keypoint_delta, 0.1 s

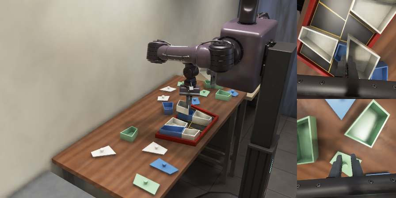R 426 811 1754, 0 100 0, 1 0 -100, 20. L 222 789 1419, 0 100 0, -99 0 16, 3. Base. Camera 1739, 0 46 89, 100 1 0

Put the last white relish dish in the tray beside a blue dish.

R518502553504501498497501499 L536501541508500502497499498 B500500500
